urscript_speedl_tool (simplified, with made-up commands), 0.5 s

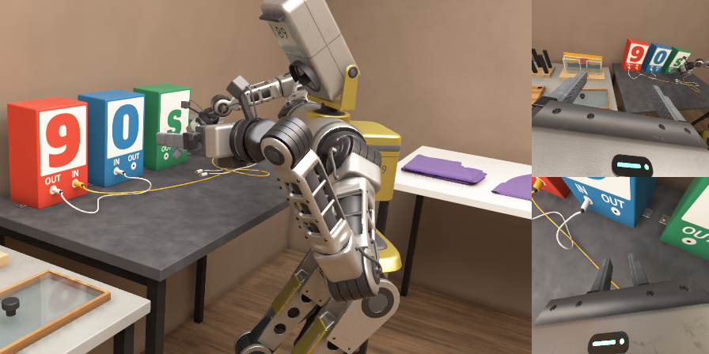R -245 486 1844, -63 77 -12, -19 0 98, 30. L -106 227 981, -74 16 66, 67 2 74, 110. Base. Camera 580, 2 28 96, 100 -9 0

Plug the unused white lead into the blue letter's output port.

right: speedl(in_tool([-0.107, 0.090, -0.087, 0.42, -0.01, -0.51]), a=5)
right: rq_move(186)
left: speedl(in_tool([0.000, 0.000, 0.000, 0.00, 0.00, 0.00]), a=5)
left: rq_move(0)
set_base([0.000, 0.000, 0.000])
